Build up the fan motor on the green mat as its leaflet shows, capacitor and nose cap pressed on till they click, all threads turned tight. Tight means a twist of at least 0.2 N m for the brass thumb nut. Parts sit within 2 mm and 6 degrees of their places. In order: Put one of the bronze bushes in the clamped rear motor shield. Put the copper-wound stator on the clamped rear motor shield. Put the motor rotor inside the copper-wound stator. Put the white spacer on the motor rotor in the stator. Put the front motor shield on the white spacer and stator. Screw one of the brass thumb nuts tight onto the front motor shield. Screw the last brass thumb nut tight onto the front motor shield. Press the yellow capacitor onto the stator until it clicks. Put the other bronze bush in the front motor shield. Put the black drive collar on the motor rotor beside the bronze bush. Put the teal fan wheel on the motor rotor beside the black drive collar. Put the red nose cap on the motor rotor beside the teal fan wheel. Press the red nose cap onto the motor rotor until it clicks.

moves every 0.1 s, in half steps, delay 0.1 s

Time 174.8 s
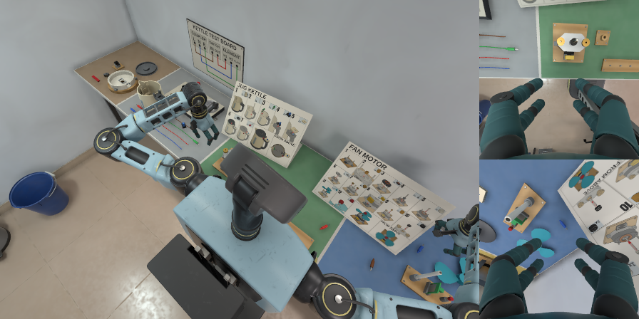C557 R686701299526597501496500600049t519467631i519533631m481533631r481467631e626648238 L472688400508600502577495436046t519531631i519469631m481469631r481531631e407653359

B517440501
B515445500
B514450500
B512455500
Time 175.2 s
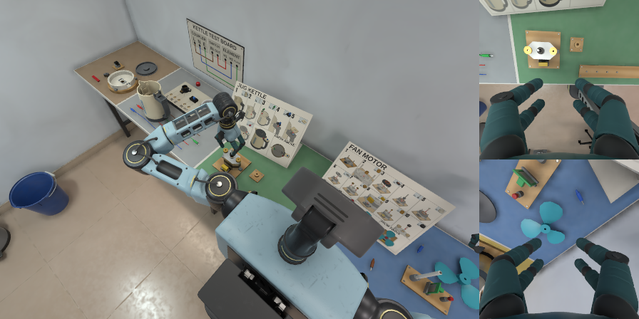C557 R710702288526597501495500600049t519467631i519533631m481533631r481467631e649648227 L495688388508600502577495436046t519531631i519469631m481469631r481531631e430653348

B511462500
B509469500
B507476501
B504484501
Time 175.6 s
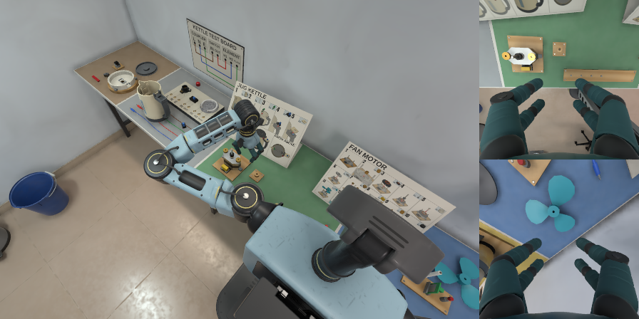C557 R724702282526597501495500600049t519467631i519533631m481533631r481467631e662648221 L510688382508600502577495436046t519531631i519469631m481469631r481531631e443653341

B502493500
hold
hold
hold
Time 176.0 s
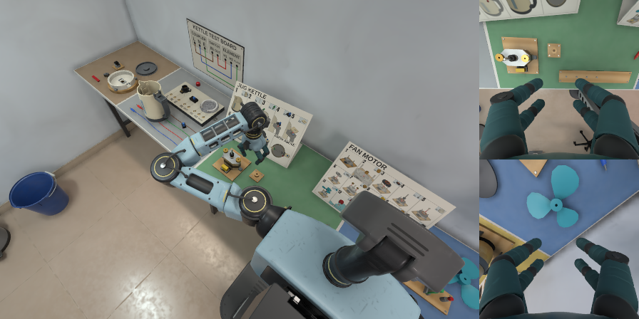C557 R727701281526597501495500600049t519467631i519533631m481533631r481467631e664648221 L512688380508600502577495436046t519531631i519469631m481469631r481531631e445653340

hold
hold
hold
hold
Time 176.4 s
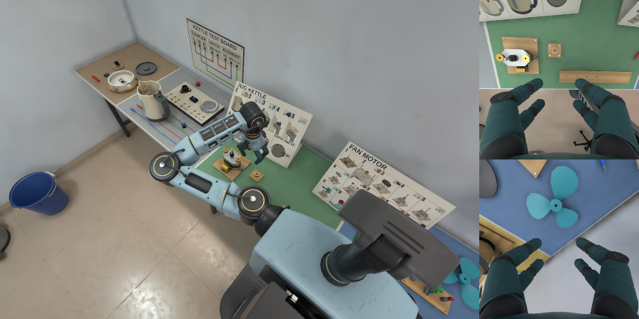C557 R727701281526597501495500600049t519467631i519533631m481533631r481467631e664648221 L512688381508600502577495436046t519531631i519469631m481469631r481531631e445653341

hold
R496528495
R497562490
R497604488500502500500
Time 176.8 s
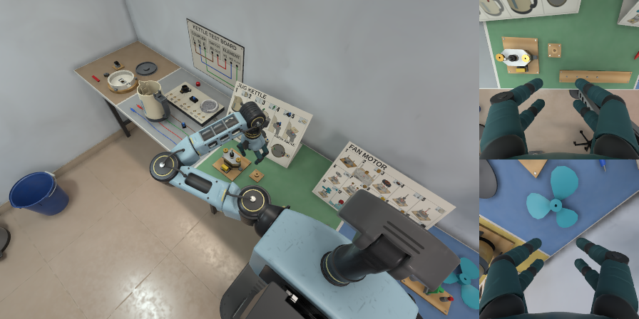C557 R726704280526597501495500600049t519467631i519533631m481533631r481467631e664650220 L512688381508600502577495436046t519531631i519469631m481469631r481531631e445653341

R498632486
R497646488
R496644489501502498500
R495616494e503534522
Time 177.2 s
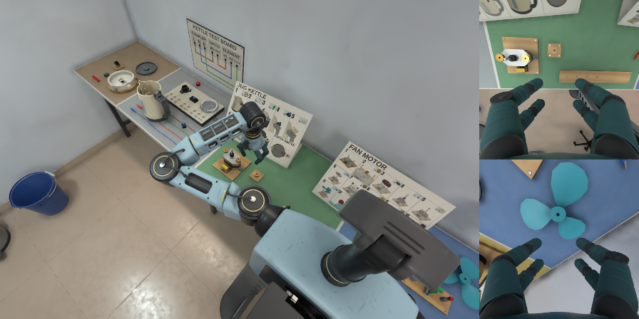C557 R726727279526597500496501600049t519467631i519533631m481533631r481467631e664657222 L512688381508600502577495436046t519531631i519469631m481469631r481531631e445653341

R496584495e503520522
R498544499e500512513
Re499508504
R498504499
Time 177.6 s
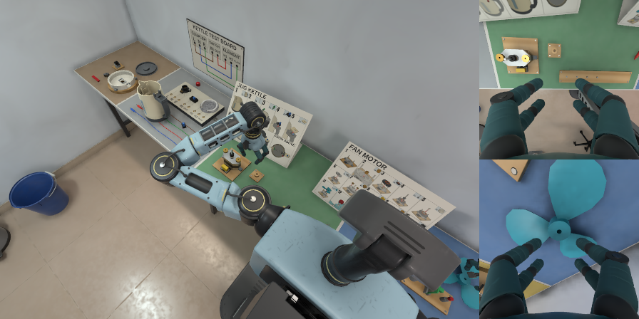C557 R726741278526597500497500600049t519467631i519533631m481533631r481467631e664660225 L512688381508600502577495436046t519531631i519469631m481469631r481531631e445653341

hold
hold
R497514500
R497528500
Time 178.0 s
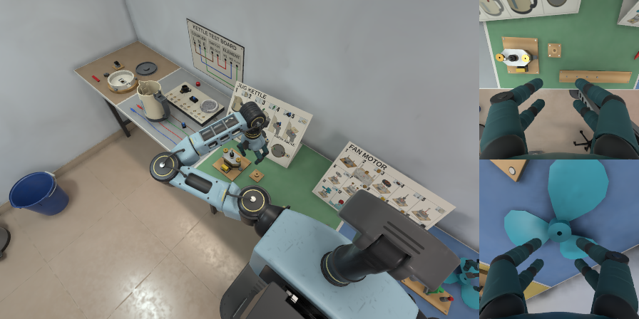C557 R726741278526596501497500600049t519467631i519533631m481533631r481467631e664660225 L512688381508600502577495436046t519531631i519469631m481469631r481531631e445653341

R497536500
R500532500
R498520499
R498508499
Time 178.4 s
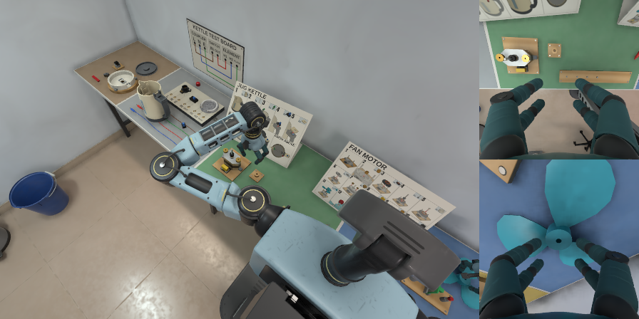C557 R726748278526597500497500600049t519467631i519533631m481533631r481467631e664663227 L512688381508600502577495436046t519531631i519469631m481469631r481531631e445653341

hold
hold
Rt500506500i500494500m500494500r500506500
Rt500512500i500488500m500488500r500512500
